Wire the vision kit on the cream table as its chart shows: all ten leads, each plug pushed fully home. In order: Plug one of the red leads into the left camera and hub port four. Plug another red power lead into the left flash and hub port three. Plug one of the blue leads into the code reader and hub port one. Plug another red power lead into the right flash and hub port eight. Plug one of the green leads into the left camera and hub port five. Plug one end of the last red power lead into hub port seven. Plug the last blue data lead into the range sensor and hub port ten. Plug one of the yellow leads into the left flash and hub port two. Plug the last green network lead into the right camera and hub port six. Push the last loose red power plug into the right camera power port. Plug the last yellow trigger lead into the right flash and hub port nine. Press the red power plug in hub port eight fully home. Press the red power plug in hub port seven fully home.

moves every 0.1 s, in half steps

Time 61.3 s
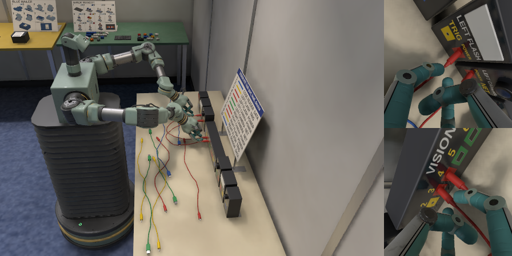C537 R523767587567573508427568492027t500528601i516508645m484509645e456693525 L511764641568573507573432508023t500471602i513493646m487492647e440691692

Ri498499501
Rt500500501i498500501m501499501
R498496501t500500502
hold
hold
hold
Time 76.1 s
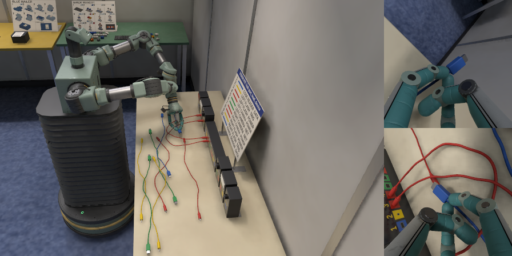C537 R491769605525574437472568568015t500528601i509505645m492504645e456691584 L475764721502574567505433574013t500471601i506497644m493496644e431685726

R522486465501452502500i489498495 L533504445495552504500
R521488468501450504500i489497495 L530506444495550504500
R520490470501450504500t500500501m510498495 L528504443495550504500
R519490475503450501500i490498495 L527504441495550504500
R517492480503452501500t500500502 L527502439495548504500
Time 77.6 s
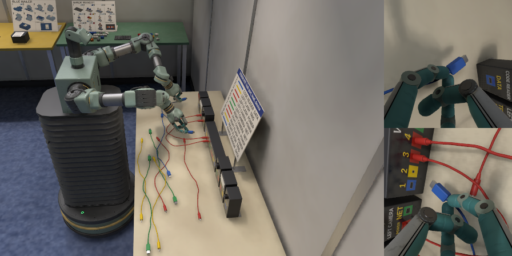C537 R502766598562577485425564517013t500528602i506504645m493504645e452684548 L493766679549582530574443536013t500472602i506497644m493496644e435687718

R523494505503454501500 L530492438495546504500
R532494509503452501500 L537492446495544504500
R545500509503458501500 L547496457496540501500
R554506510501466502500 L556504471496532501500e510520486
R554514510 L556510486498522501500e512522484
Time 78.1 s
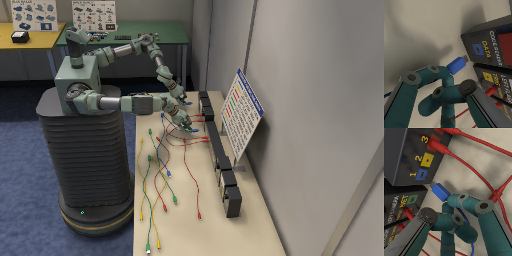C537 R510766600562578505422562495013t500528602i506504645m493504645e450688539 L501765668554584513582445515013t500471601i506497644m493496644e436689717

R549514507500490500500 L549514495e512526484
R532510507 L530510501e509522489
L513504502
hold
hold
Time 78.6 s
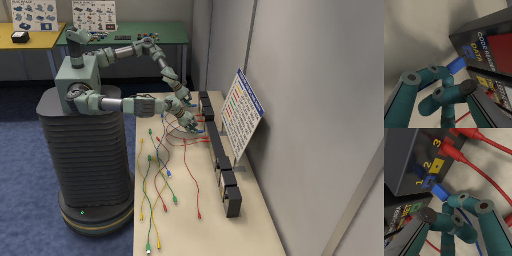C537 R516769601562578507422562491013t500528602i506504645m493504645e451690541 L508768667554584509583446511013t500472602i506497644m493496644e438692715

L498498501
hold
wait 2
R496496501 L496498501
hold
L497498503
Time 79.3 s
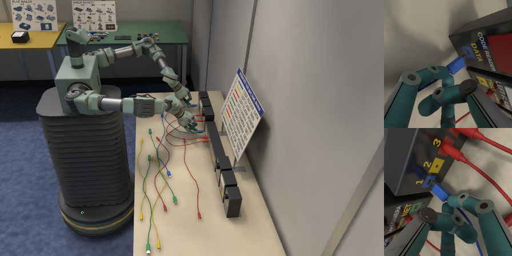C537 R516769601562578507422562491013t500528602i506504645m493504645e451690541 L508768667554584509583445511013t500471601i506497644m493496644e438692715

hold
hold
hold
hold
R497492497504490511500
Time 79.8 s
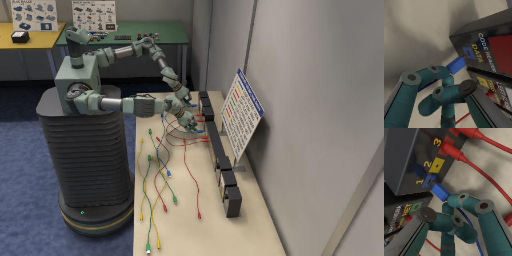C537 R516769601562578507422562491013t500528602i506504645m493504645e451690541 L508768668554584509583445511013t500471602i506497644m493496644e438692715

R496486493507480521500
R498484492509480520500
hold
hold
hold
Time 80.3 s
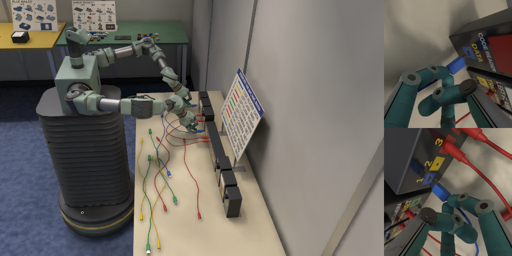C537 R516767601553583516418555486013t500528602i506504645m493504645e449689537 L508768668554584509583445511013t500471601i506497644m493496644e438692715

hold
R498496501
R498498501 L498498501
R501502502 L501502502
R503504501 L501504504
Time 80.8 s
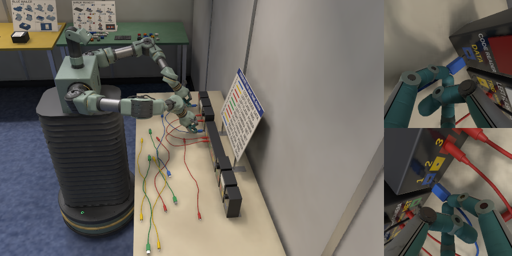C537 R516768601553583516418555486013t500528602i506504645m493504645e449689537 L508768668554584509583445511013t500471602i506497644m493496644e438692715

R503504503 L503504503
R505500503 L505500503
R505498503e504498511 L507498502
R507496502 L507496502
R507496502 L507496502
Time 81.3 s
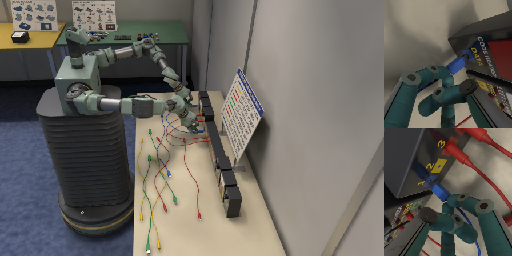C537 R517768601553583516418555486013t500528602i506504645m493504645e450690538 L510769668554584509583446511013t500471601i506497644m493496644e438693715

R507494502 L507494502
R504490501497502499500 L504490501496498499500
R504488501 L504488501t500500501
R507488502 L507488502t500500499
R511490503 L512490505497498499500
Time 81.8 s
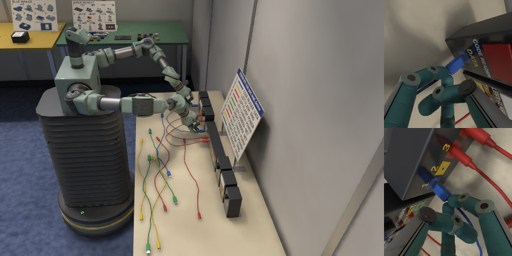C537 R519767601553583515418555486014t500528602i506505645m493505645e450689540 L511768668554584508583446513014t500471601i506495644m493495644e438693715

R513492502 L514492506m510503494
R513494502 L514494504i490504494
L512496505t500500501m510505494
R509496501
Rt500500499
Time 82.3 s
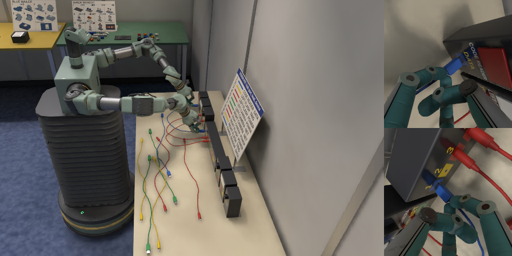C537 R520766601553584515417555486017t500528602i506509645m493507646e450689541 L512767669553584508583446513016t500471601i506493645m494492644e438694715

hold
Rt500500501
R507498502t500500501 L507496502
R511496503 L511496503
R518496503 L518494505
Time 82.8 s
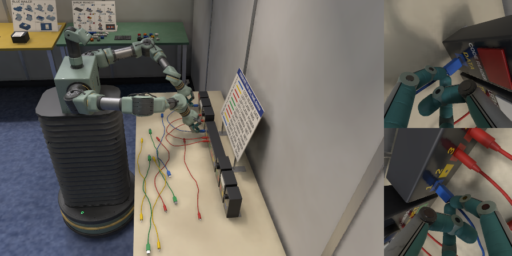C537 R520766601553584515417554486017t500528602i506509645m493508646e450689541 L512767669553584508583446513016t500471602i506492645m494492644e438694715

R521494501499500498500 L523494505
R526494502 L527494506
R528494502 L530494507
R532496500t500500498 L529496505
Rt500500499 L525496507t500500501
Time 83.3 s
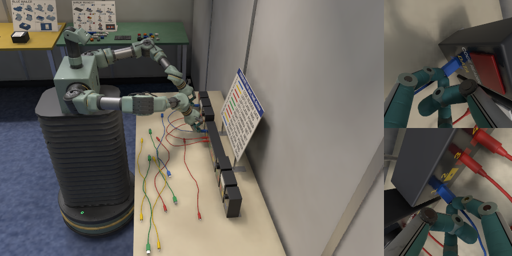C537 R522766602552584514417554486022t500528601i505513646m492512646e451689543 L515766669553585508584447514021t500471602i507488645m494488645e439694713

R521496501m509493495 Li492508495m508509495
Rt500500501
hold
Rt500500501i493490495
hold
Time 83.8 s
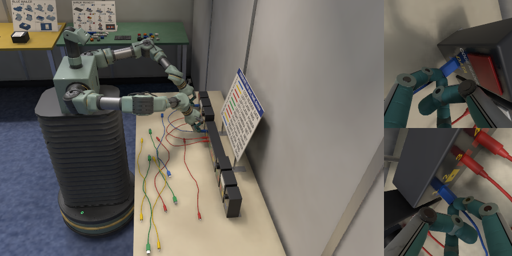C537 R523765602552584514417554486024t500529602i505515646m492514647e451690543 L515766669552585508584447514024t500471603i507486646m494486645e439694713

R513500500 L512502505
R502502499 L503504503
R494506500 L496506501
R487506500 L489508499
R487504498 L487506500
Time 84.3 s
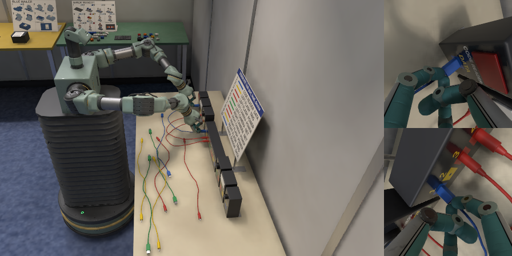C537 R522767602553584514417554486019t500529602i506511645m493510646e451690542 L514767669553584508583446513019t500471603i507491645m494490645e439694714

R489502499
Rm508496496 Li492505496
hold
Lt500500499i493504496m507505496
Ri492496495m508497496 Lt500501498
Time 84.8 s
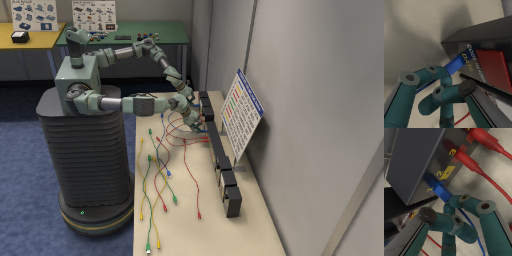C537 R521767601553583514418555486016t500529602i506507645m493506646e451689541 L513768669554584508583446513015t500471602i507494645m494494644e438694715

Li493504496m507505496
hold
Li508495499m492495499
Lt500500501
Li508494499m492494499
Lt500499501i506497501m494497501
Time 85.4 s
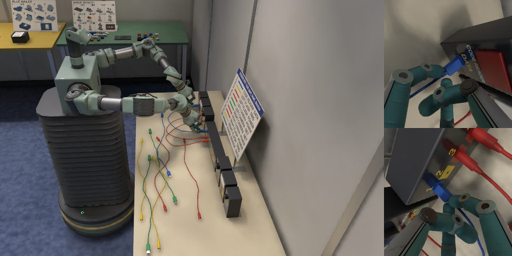C537 R521767601553583515418555486015t500529602i506507645m493506646e451689541 L514768669554584508583445513024t500472601i513491643m488490643e438694715

Lt500499501i501500502m498501502
Li499502503m500503503
Lt500500499i498503502
hold
Lm501501501
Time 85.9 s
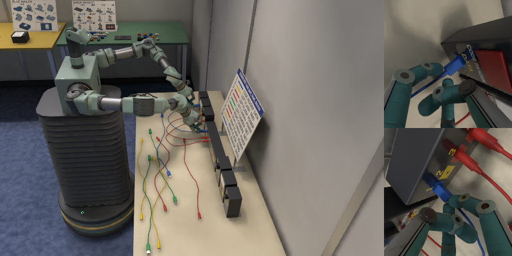C537 R521767601553583515418555486015t500529602i506507645m493506646e451689541 L513768669554584508583445513025t500472601i514492646m486492646e438694715

R498496501
hold
Lt500500501
hold
hold
Ri509505499m491505499 Lt500500501
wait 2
Ri506502501m494503501
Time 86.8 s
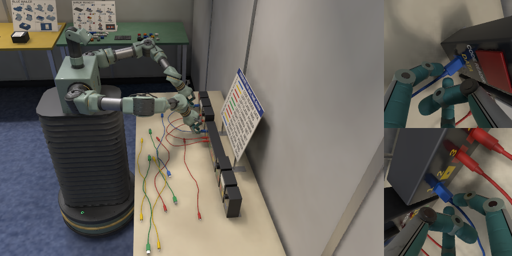C537 R521767601553583515418555486026t500529602i513511644m486510644e451689541 L513768669554584508583445513024t500471602i514492646m486492647e438694715

Ri501499502m499499502
Rt500500499i499497503m502498502
Rt500499498i498497502
hold
Rm501499500
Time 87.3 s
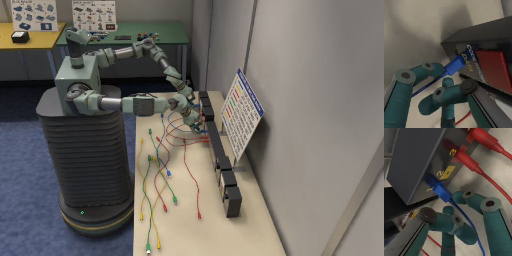C537 R521767601553583515418555486024t500528600i513508646m486508647e451689541 L513768669554584508583445513024t500471603i514492646m486492647e438694715

hold
Rt500501501
Rt500501502
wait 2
R487480500 L487480500
R476460497 L477460499
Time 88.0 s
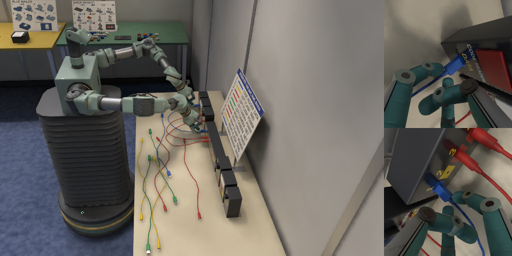C537 R521767601553583514418555486024t500529602i513508646m486508647e451689541 L513767669554584508583446513024t500471603i514492646m486492647e438694715

R461440496499510498500 L461440502501492497500
R450432495497522497500e485442500 L450432508503484497500
R446440496496534493500 L445440520504470494500
R451454497495544491500 L446454528506460494500
R455470498494548489500 L452468534506452492500
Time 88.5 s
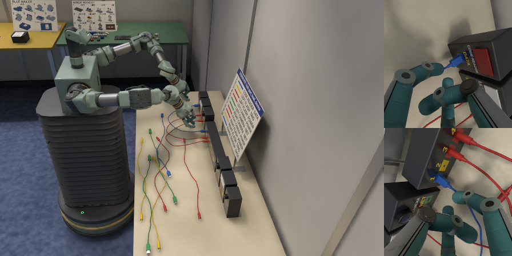C537 R512755600558582503418558500024t500529602i513508646m486508647e448679540 L504756672554582518578442525024t500472603i514492646m486492647e435684717

R461480498494550489500 L455478536506450492500e501466477
R463484497495550491500 L459482536505450490500
R466486498495550491500 L459484536507450489500
R468488498495552491500 L461486536508450491500
R470490497496552493500 L462488538506450492500
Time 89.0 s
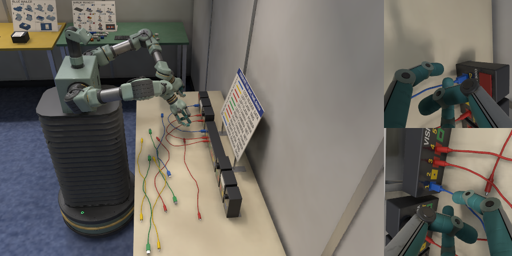C537 R505753599560578480426563525024t500529602i513508646m486508647e449674551 L496753679550577539562436546024t500471603i514492646m486492647e435678713

R473494496496554493500 L467492540504448494500
R475496495498552494500 L469494541503448495500
R480500496499552496500 L474498542501448496500
R482502495499552498500 L477500541499450496500
R487504498502552499500 L479504540497452499500
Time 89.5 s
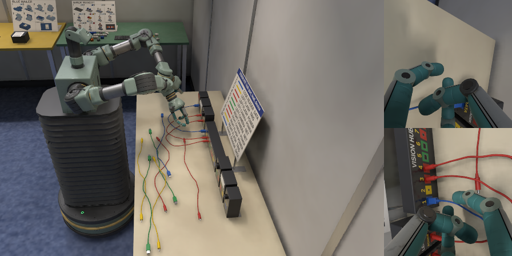C537 R501753597551576459442566548024t500529602i513508646m486508647e451673562 L490752688536575555540434564024t500471603i514492646m486492647e436677710

R489506497503554501500 L484508541498452501500
R493510498505552503500 L488510540496452501500
R496514499505552503500 L489514539494452502500
R497514499506552504500 L491516538492452502500
R498516501506552504500 L491516538492452502500
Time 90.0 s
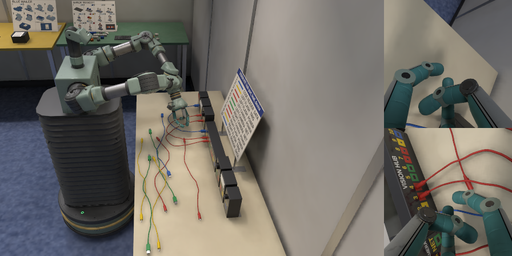C537 R500755597535577447459563566024t500529602i513508646m486508647e453677571 L488755695518577561520437575024t500472603i514492646m486492647e437680710

R501516502508552504500 L494516540492452501500
R501516502508552504500 L493516538492452501500
R501516502508550504500 L493516538492452501500
R500514500508546504500 L493514536492456502500
R500510500505534503500 L494510527494468502500
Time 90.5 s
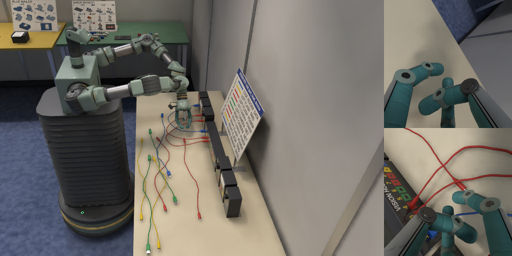C537 R500759597511581443485558580024t500529602i513508646m486508647e455683577 L486759704495581558493442581024t500472603i514492646m486492647e438685711

hold
hold
hold
hold
hold
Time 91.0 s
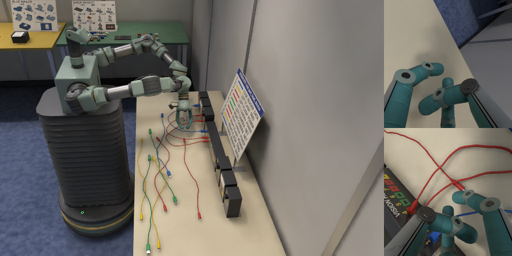C537 R500760597507582443489558581024t500529602i513508646m486508647e455685578 L486760705492582557489442581024t500471603i514492646m486492647e438686712

hold
hold
R497498497
hold
hold
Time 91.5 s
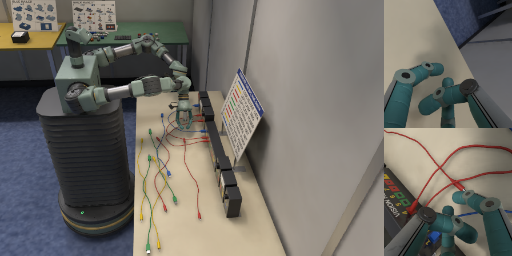C537 R500760597507582443489558581024t500529602i513508646m486508647e455685578 L486760705492582557489442581024t500471603i514492646m486492647e438686712

hold
hold
B500498500
B500492500
B500484500
B500474500
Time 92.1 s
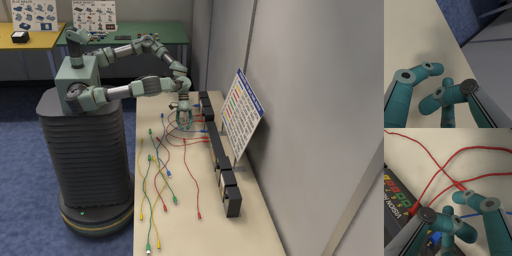C537 R500760596507581442489558581024t500529602i513508646m486508647e456685575 L486760704492582557489443581024t500472603i514492646m486492647e438686709

R499498490 B500466500
B500457500
B500450500
B500442500
B500437500
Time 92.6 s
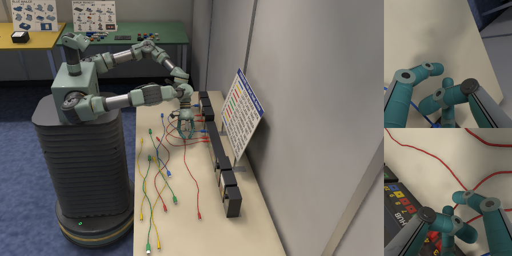C537 R503760573507582443489558581024t500529602i513508646m486508647e458685553 L489760681492582557489442581024t500471603i514492646m486492647e441686687

B500432500
B500428500
B500425500
B500423500
B500422500
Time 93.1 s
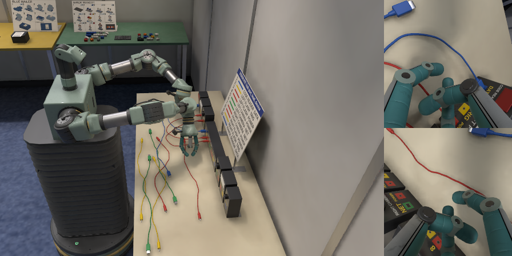C537 R507760537507582443489558581024t500529602i513508646m486508647e462685518 L493760645492582557489442581024t500471603i514492646m486492647e445686652

R497498499 B500423500
B500425500
B500428500
B500431500
B500436500
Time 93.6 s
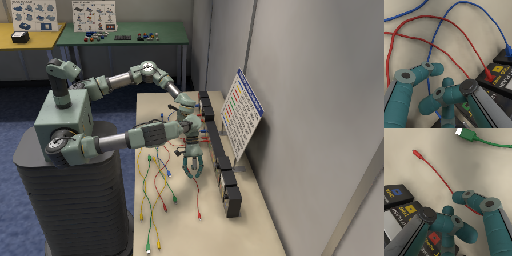C537 R511760500507582443489558581024t500529602i513508646m486508647e466685482 L497760608492582557489442581024t500471603i514492646m486492647e449686615

B500442500
B500449500
B500456500
B500464500
B500473500
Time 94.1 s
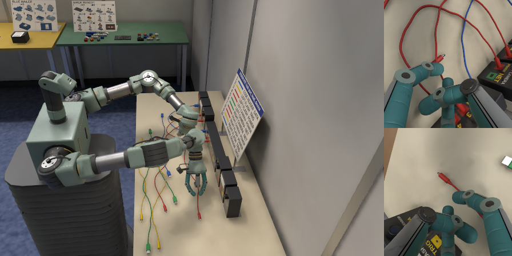C537 R514760476507582443489557581024t500529602i513508646m486508647e469685457 L500759584492582557489442581024t500472603i514492646m486492647e452686591

B500482500
B500491500
hold
L497498503
hold
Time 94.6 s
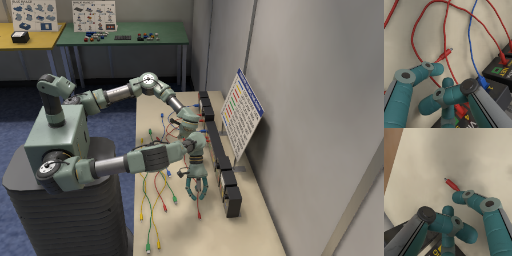C537 R514760471507582443489558581024t500529602i513508646m486508647e470685453 L500760579492582557489442581024t500471603i514492646m486492647e452686586

hold
hold
hold
hold
hold
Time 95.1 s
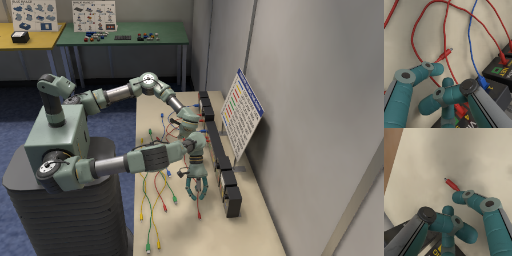C537 R514760471507582443489558581024t500529602i513508646m486508647e470685452 L500760579492582557489442581024t500471603i514492646m486492647e452686586

hold
hold
hold
hold
hold
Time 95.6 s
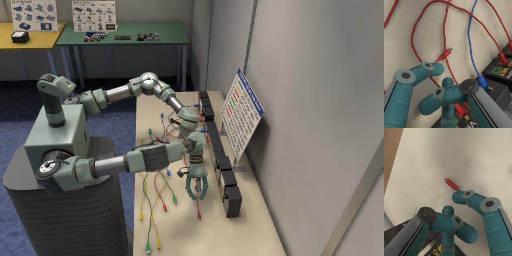C537 R514760471507582443489558581024t500529602i513508646m486508647e470685453 L500760579492582557489442581024t500472603i514492646m486492647e452686586

R499514496494500500500
R502530493487500498500
R503550491480500498500
R506560487480500496500
R506562486482500497500
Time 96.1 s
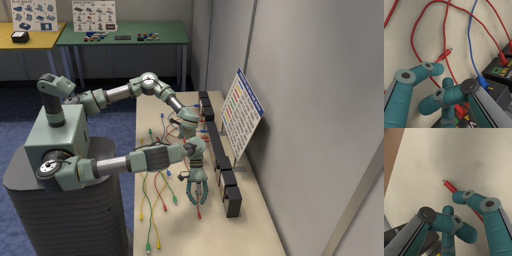C537 R515767470508576435490565575024t500529602i513508646m486508647e470690457 L500760579492582557489442581024t500472603i514492646m486492647e452686586

R505556482489500497500
R500544481
R500532479
R498522480
R500516479
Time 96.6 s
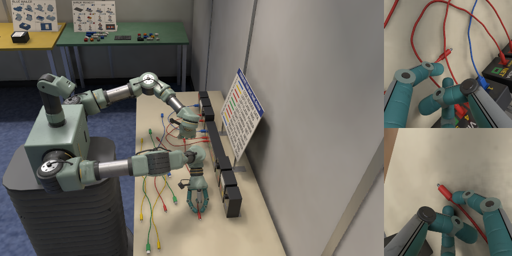C537 R516775467509573432490568573024t500529602i513508646m486508647e471697458 L500760579492582557489442581024t500471603i514492646m486492647e452686586

R499510484
R498508488
hold
Ri501501501m500501501
Ri502502502m499503502
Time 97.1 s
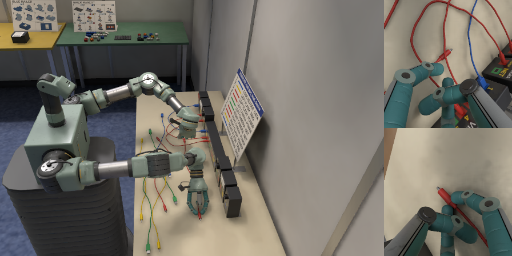C537 R516776465509573433490568573022t500529602i513506646m487506646e471698457 L500760580492582557489442581024t500471603i514492646m486492647e452686586

R499502496i502504503m499505502
Ri503505504m498506503
Ri504507504m497508503
R497504497
hold
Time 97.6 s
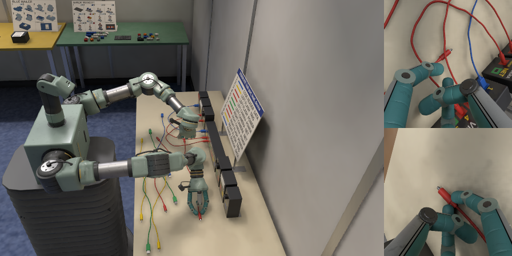C537 R516776465509573432491568573022t500529602i513507647m488507647e471698457 L500760579492582557489442581024t500472603i514492646m486492647e452686586

hold
Ri483491490m516490490
Ri482491489m517490489
Ri484491490
Ri489498494m512497494
Ri490501495m511500495
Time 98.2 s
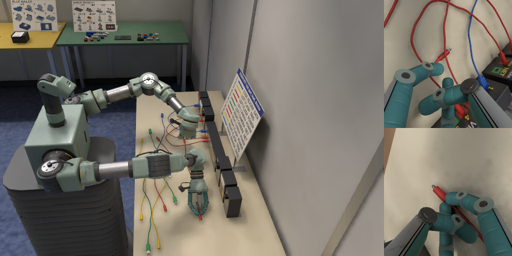C537 R516777465509573432490568573014t500529602i508500644m492500643e471699457 L501760579492582557490442581024t500471603i514492646m486492647e452686586

Rt500500499i490501496
hold
hold
hold
R498482486 L498492486
